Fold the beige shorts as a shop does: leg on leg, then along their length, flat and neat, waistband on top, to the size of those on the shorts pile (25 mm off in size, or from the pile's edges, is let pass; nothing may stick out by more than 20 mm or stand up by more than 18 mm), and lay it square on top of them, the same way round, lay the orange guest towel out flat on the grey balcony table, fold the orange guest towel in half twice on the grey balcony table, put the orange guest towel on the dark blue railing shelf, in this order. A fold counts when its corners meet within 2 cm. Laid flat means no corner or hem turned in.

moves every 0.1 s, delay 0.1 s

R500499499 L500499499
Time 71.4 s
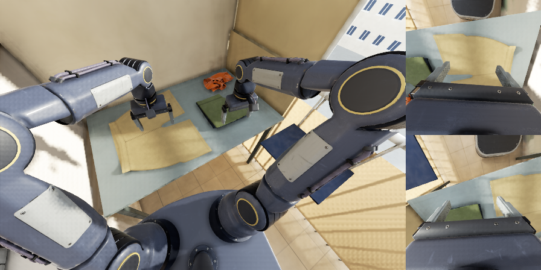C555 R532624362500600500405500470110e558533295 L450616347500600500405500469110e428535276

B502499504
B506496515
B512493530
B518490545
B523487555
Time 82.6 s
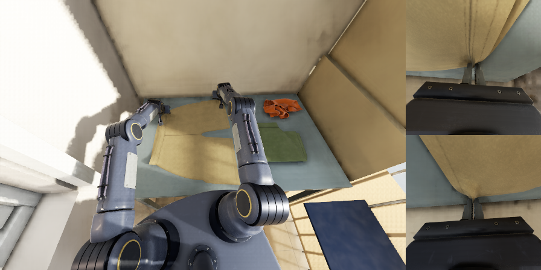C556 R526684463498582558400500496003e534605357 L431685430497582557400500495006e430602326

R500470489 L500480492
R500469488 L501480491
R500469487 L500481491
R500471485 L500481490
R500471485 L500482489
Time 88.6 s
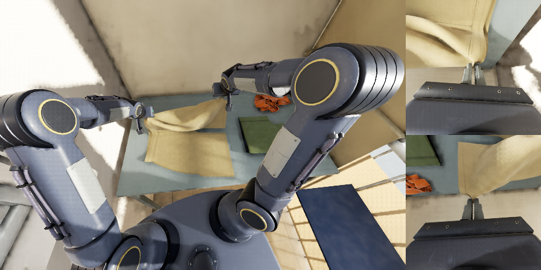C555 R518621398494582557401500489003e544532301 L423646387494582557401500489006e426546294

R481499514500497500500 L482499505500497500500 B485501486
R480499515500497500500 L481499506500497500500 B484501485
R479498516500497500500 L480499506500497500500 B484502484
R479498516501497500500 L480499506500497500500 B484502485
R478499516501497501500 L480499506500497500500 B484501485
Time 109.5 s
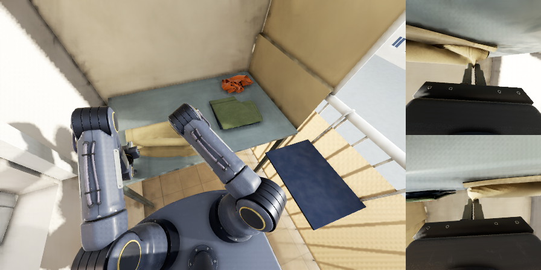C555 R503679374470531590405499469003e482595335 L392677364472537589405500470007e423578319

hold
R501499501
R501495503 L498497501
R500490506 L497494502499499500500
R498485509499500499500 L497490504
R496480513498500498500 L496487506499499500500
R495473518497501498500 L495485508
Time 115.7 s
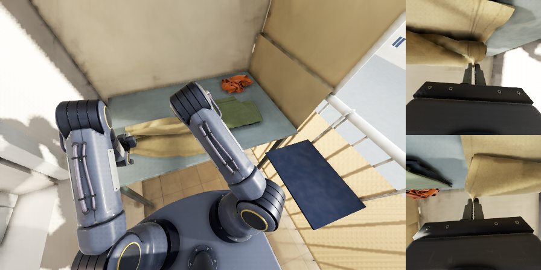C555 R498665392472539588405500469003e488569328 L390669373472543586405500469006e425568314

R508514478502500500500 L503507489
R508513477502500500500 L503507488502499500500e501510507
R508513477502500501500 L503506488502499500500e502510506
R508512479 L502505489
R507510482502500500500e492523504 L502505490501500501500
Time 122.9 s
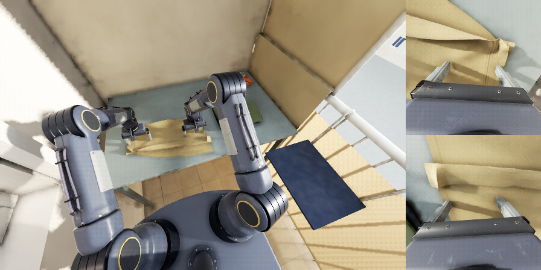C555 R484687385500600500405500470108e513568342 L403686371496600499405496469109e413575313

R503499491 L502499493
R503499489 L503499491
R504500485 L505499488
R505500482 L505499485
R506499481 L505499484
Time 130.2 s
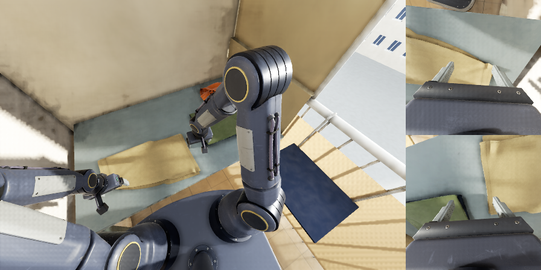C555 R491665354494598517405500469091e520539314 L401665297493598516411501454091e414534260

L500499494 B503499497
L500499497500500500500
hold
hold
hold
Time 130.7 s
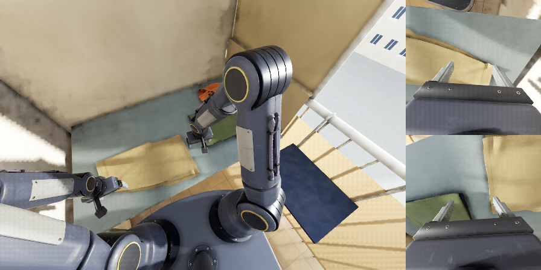C555 R491665354494598517405500469091e520539313 L401665295492599515411500454091e414534259

R502498499500499500497 L496499502500500500497
R504497499500498500500 L491500505499500499500
R507496499500496500500 L485500509498500499500
R511494499500494500492 L480500513497500499487
R516492498500493500500 L475500517496500498500
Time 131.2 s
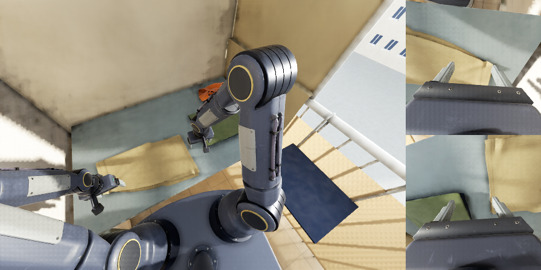C555 R493664354494598517406500466088e522539313 L397665297493599514411500454088e411535260

R520491498500492500494 L471501520496500498494
R523490499500491500500 L470502522496500498500
R525490499500491500492 L472504522496500498495
R528490499500491500500 L475511522496500498500
R531490499500490500494 L476517522497500498500
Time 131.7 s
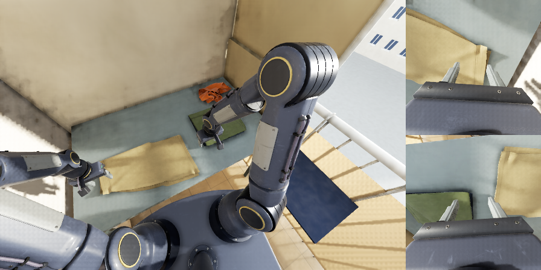C555 R503659354491598516412500452069e536536311 L382666308497600506411500454064e402541268

R530492500500492499500 L480519519497500499500
R525493500500494499497 L486517514498500500496
R519494500500495500500 L490514510499500500500
R513496500500496500500 L493509507
R507498499 L497504503500500500500
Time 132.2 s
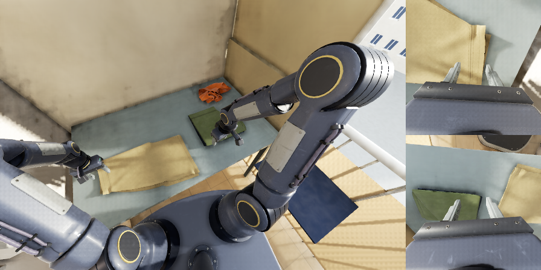C555 R517655354489598514420500440060e550535306 L372676318500600500411500454060e395552280

hold
hold
hold
hold
R501500500
L500499500
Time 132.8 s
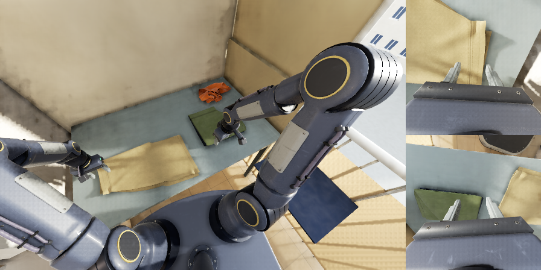C555 R519654354489598514421500439060e551535305 L371677319500600500411500454060e394553281

R500500500
hold
hold
hold
L502502499
L503505499
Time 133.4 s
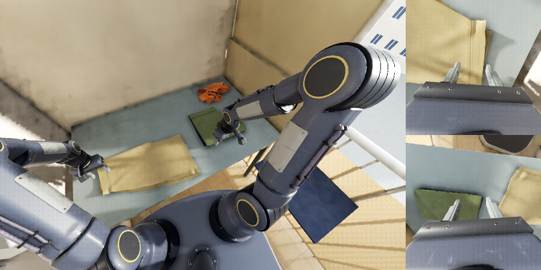C555 R519655354489598514421500439060e551535305 L371677319500600500411500454060e394553281

L505510499
L505514499
L504517500
L503516501
L502512501
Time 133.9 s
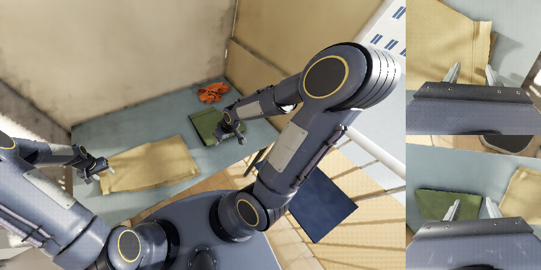C555 R519655354489598514421500439060e551535305 L373684319500600500411500454060e393557285

L500507501
L498504503
L497501504
L496499504
L495499504
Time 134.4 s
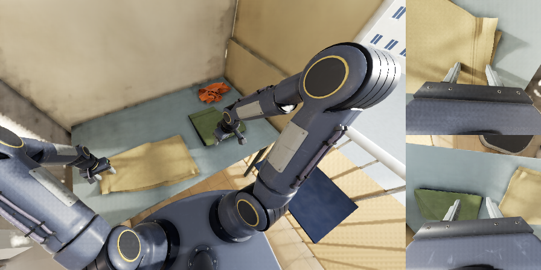C555 R519655354489598514421500439060e551535305 L372687321500600500411500454060e392560288

L496499504
L497499504
hold
hold
hold
L500501499
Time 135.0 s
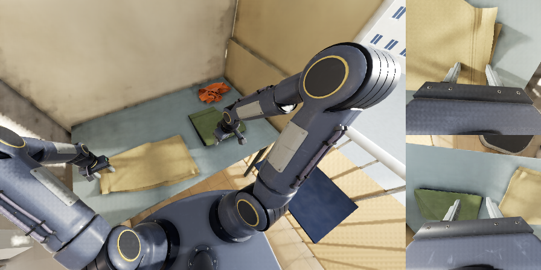C555 R519655354489598514421500439060e551535305 L370687323500600500411500454060e391561288

L500502499
hold
L500500500
L499500502
L497499504
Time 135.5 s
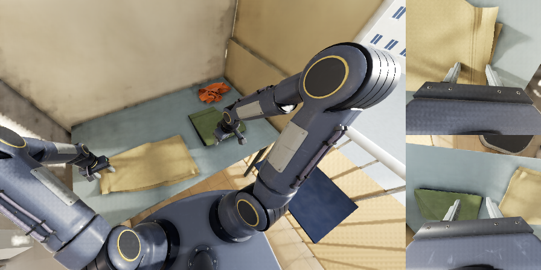C555 R519655354489598514421500439060e551535305 L370688323500600500411500454060e391562289

L496499505
L496500504
L498500503
hold
hold
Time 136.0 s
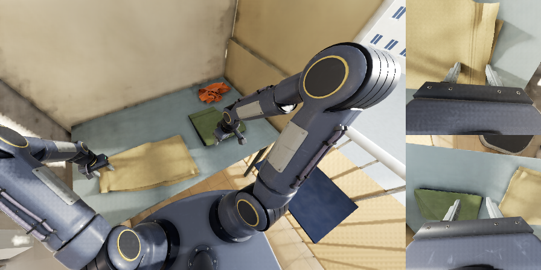C555 R519655354489598514421500439060e551535305 L368688325500600500411500454060e390563289

hold
L501501499
L501502499500500500494
L500502499
hold
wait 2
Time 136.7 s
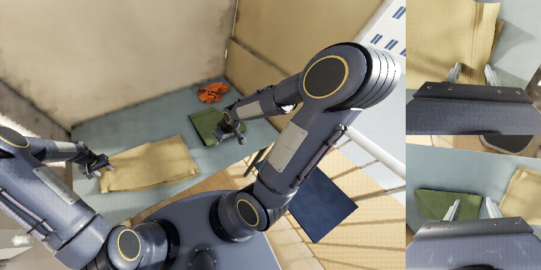C555 R519655354489598514421500439060e551535306 L368688325500600500411500454054e390563290

hold
L501501499500500500494
hold
L502501500500500500494
L503501500
L503501500500500500493
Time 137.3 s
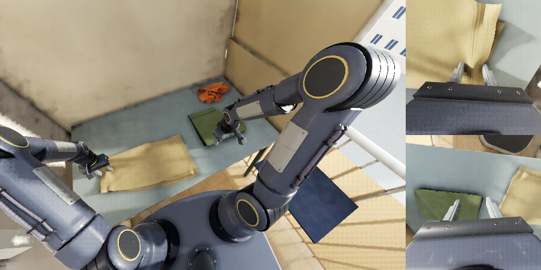C555 R519655354489598514421500439060e551535306 L368688325500600500411500454043e390563290

L503501500
L502502500500499500494
L503502500
L502502500500500500493
L503502500
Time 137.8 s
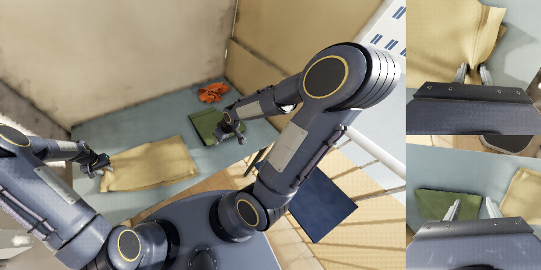C555 R519655354489598514421500439060e551535306 L369688326500600500412500453031e391563290

L502502500500500500493
L502502500
L502503500500500500492
L503503500
L503504500500500500492
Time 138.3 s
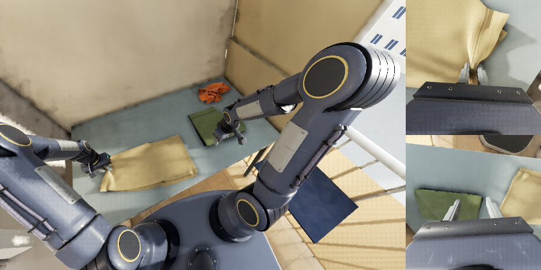C555 R519655354489598514421500439060e551535306 L370688327500600500412500453016e391563291

L503503500500500500492
L502503500499500500493
L503504501499500500494
L504504501500500500494
L504503500
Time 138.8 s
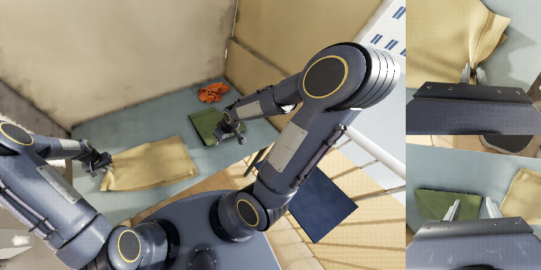C555 R519655354489598514421500439060e551535306 L371688327500600500412500453012e392563292

hold
hold
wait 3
L502499499
L503494499501500498500
L504487501502500497500
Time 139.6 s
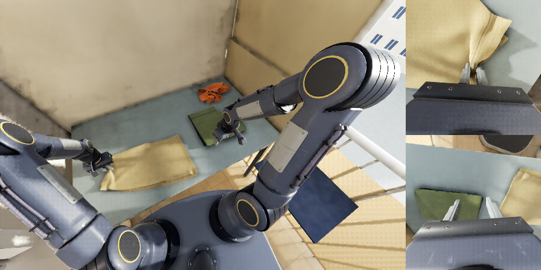C555 R519655354489598514421500439060e551535306 L372688328500600500412500453012e393562292

L505481501502500497500
R501499499 L508475503502500496500
L510471505502500495500
L513471506502500496500
L516473507
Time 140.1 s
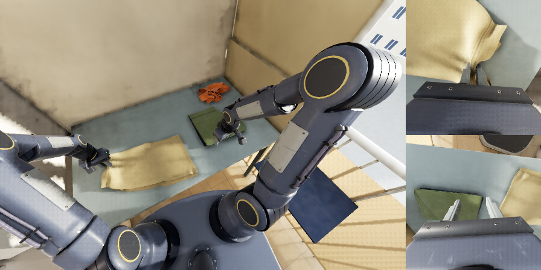C555 R519654354489598514421500439060e551535305 L376677329507600504412508453012e393556284

L519474508501500499500
L521475508501500498500
L523476509501500498500
L524478510500500498500
L523479510500500499500
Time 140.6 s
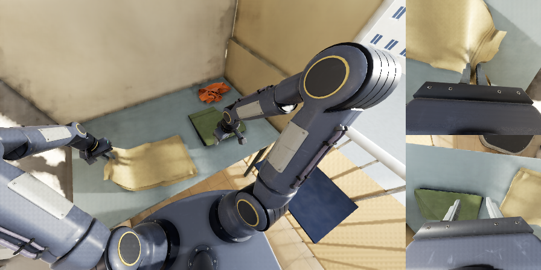C555 R519654354489598514421500439060e551535305 L386663334511599506412512454012e399548279

L523480511500500501500
L524480510499500503500
L524480510498500504500
L525480510498500504500
L525482511498500504500
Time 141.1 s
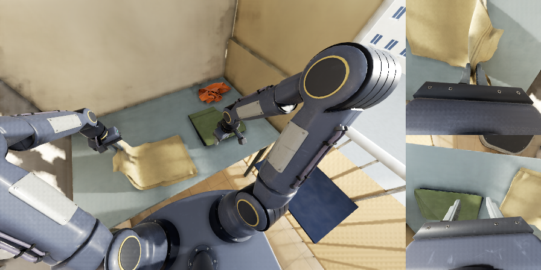C555 R519655354489598514421500439060e551535305 L399652340508600504412509453012e407543279

L525486512498500504500
L526490512497500505500
L527494512496500506500
L526497511496500507500
L527499511496500508500
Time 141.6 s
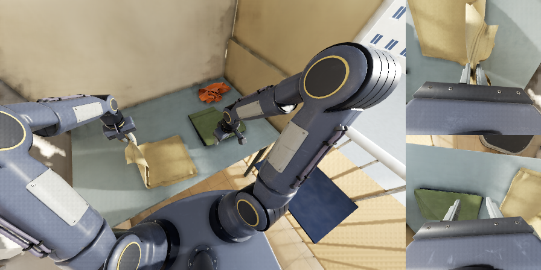C555 R519655354489598514421500439060e551535305 L413645347498600499412498453012e417541283

L525499511496500508500
L523499510496500508500
L519500508497500506500
L514500506498500504500
L509499503499500503500
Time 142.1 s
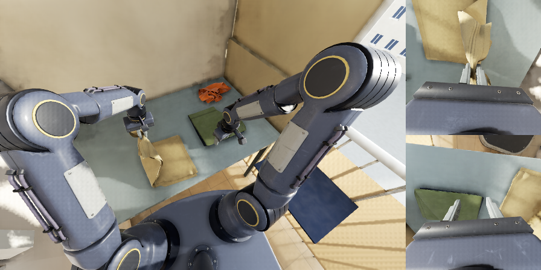C555 R519655354489598514421500439060e551535305 L426645353484598492413482454012e430544292

L504499501
hold
L500499499
hold
hold
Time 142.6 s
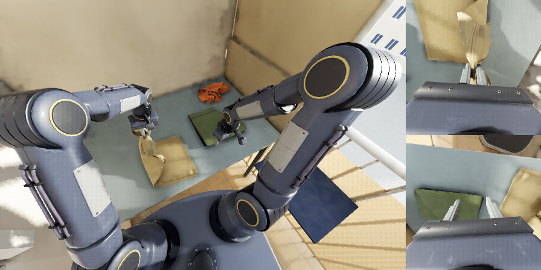C555 R519655354489598514421500439060e551535305 L428645354482598491414479454012e432545294

hold
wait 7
L502500500499500502500
L503501501498500503500
L505502502497500505500
L507504502497500507500
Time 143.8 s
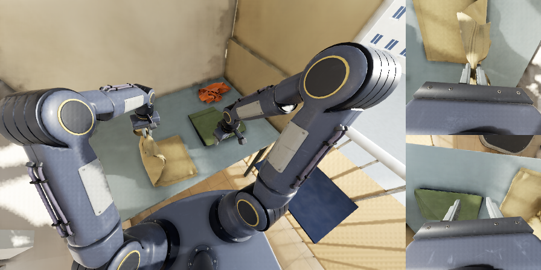C555 R519655354489598514421500439060e551535305 L429646354479597488414476455012e434546295

L510506503496500509500
L512507505495500510500
L513509505494500511500
L512510505494500511500
L511510505494500511500
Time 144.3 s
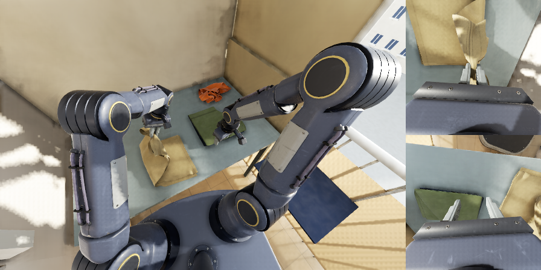C555 R519655354489598514421500439060e551535305 L435650357462590480420457458011e445553303

L512510504494501511500
L512511504495501511500
L512512504495500511500
L511513505495500510500
L511514505495500510500
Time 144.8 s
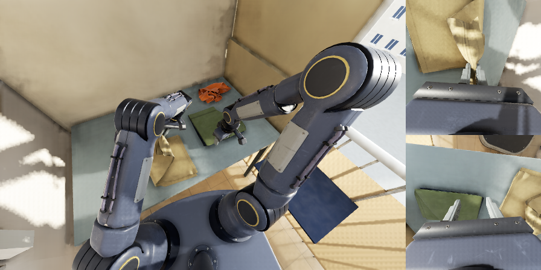C555 R519655354489598514421500439060e551535305 L442657360444577471432437464011e459567312

L512515504495500510500
L512516504495500510500
L511517504495500510500
L510517504495500510500
L509517503495500510500
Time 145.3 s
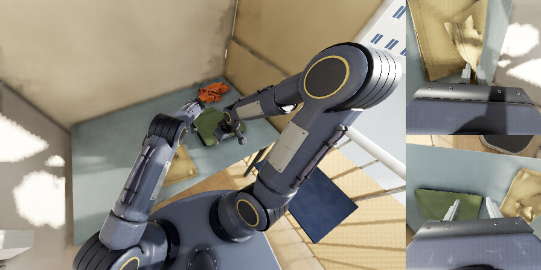C555 R519655354489598514421500439060e551535305 L448665363432564464444423470011e470588319

L508517502495500509500
L507516502496500507500
L504513501497500506500
L499508498498499504500e506532498
L498505497499499503500e513526494
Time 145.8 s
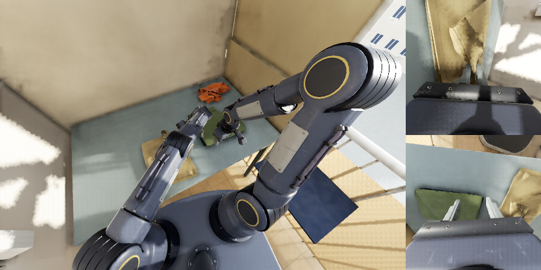C555 R519655354489598514421500439060e551535305 L452674365423549459457413477011e474613321

L502502500500501501500e515523492
L504502500500502500500e510517495
Le503506498
L499499499
L499499499
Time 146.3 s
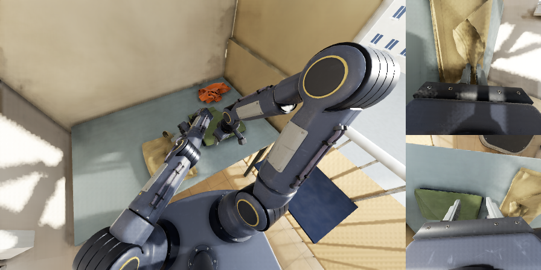C555 R519655354489598514421500439060e551535305 L453676365422547459459412478011e479623318

hold
hold
L501499499501500499500
L503500501501500497500
L506501502502500496500
L508502502503500494500
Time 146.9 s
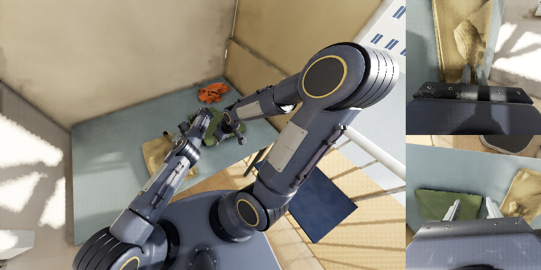C555 R519655354489598514421500439060e551535306 L454676366423549460457413477011e479623318

L512501503505500492500
L514502505505500491500
L512502505505500491500
L509502503504500493500
L508500502503500494500
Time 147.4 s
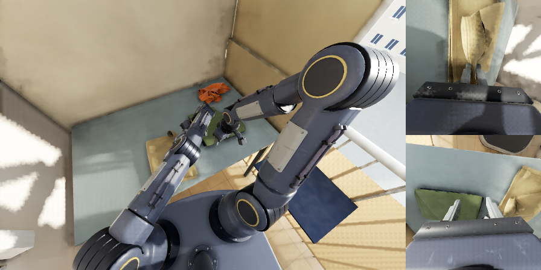C555 R519655354489598514421500439060e551535305 L460678368430562463445421471011e480618318

L505500501502500496500
hold
hold
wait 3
L498499498
hold
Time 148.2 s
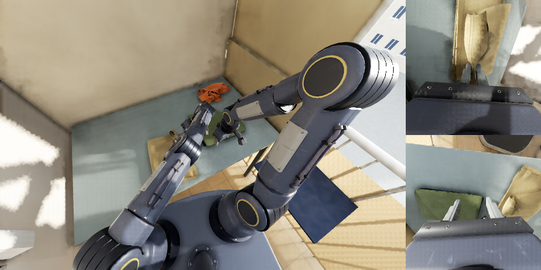C555 R519655354489598514421500439060e551535306 L463678369434567465441426469011e481616318

hold
hold
hold
L497496498501500499500
L495493497501500498500
L493489496502501497500
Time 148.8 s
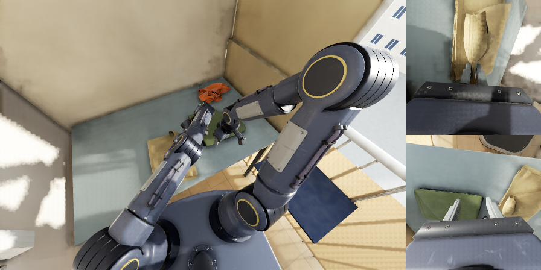C555 R519655354489598514421500439060e551535305 L462678369434567466441426469011e482613317

L490486495502501496500
L488481493503502494500
L485478492504502493500
L484476492504502493500
L484477493503502493500
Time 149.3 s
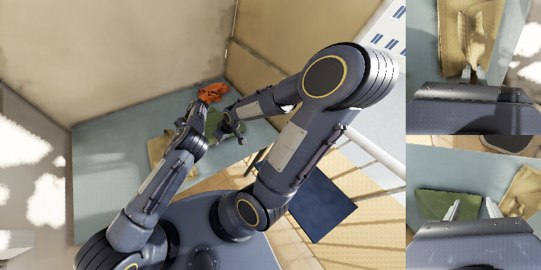C555 R519655354489598514421500439060e550535306 L456670367440575471433433467011e486594312

L484476493503502493500e496467489
L484476492504501493500
L484476492504501492500
R499499499500500500500 L484476493504502491500
L484477494504501491500
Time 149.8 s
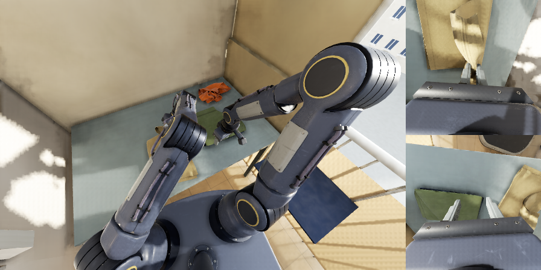C555 R519655354489598514421500439060e551535305 L448657363451584478424446465011e483574306

L485477494504501491500
L485476494504501490500
L486476493504501490500
L489479494504502492500
L491481495503502494500
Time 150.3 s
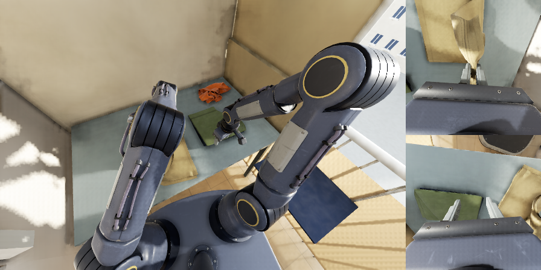C555 R519655354489598514421500439060e551535305 L440645360467593485414464464011e472557299

L494486496502501495500
L497491497501501497500
L499495499
L500498499500500499500
hold
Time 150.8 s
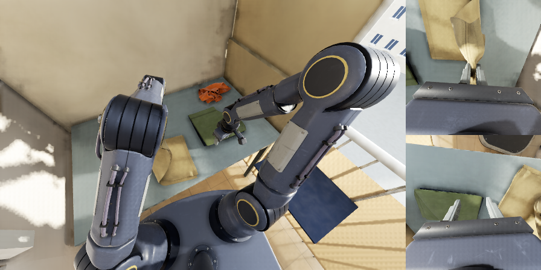C555 R519655354489598514421500439060e551535306 L437639359474596489411472465011e467550295

L499499499501500500500
hold
hold
hold
hold
L502501499499500501500
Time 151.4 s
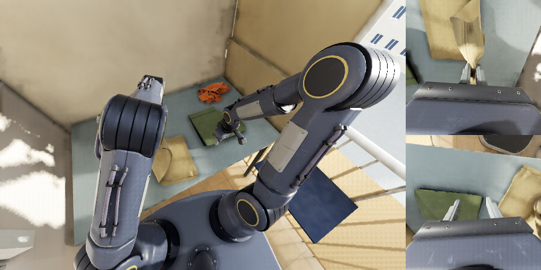C555 R519655354489598514421500439060e551535305 L437639359474596490411472464011e466550295

L504503500499500502500
L508505502499500504500
L510507503498500505500
L513510504497500507500
L515513505497500508500
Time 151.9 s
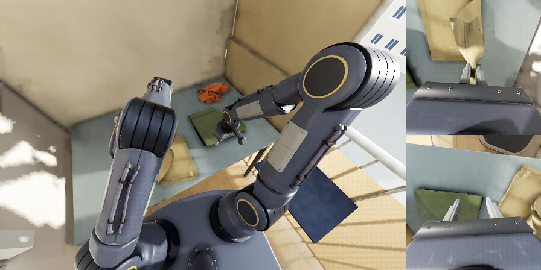C555 R519655354489598514421500439060e551535305 L441642360468594487413465465011e471554297

L516515505497500509500e523527511
L515514505497500508500e521528510
L515514505497500508500e518527510
L515515505497500508500
L514517504497500508500
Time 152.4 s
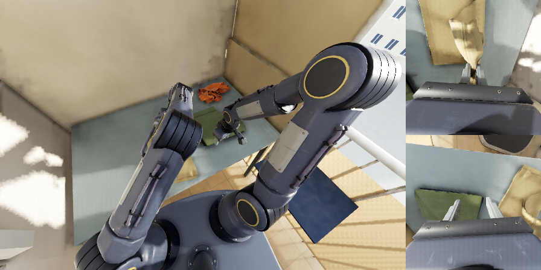C555 R519655354489598514421500439060e551535305 L450650364453586481420449468011e482567302

L513517504497500507500
L514517504497500507500
L513516504498500507500
L513518504498500507500
L513518504497500506500
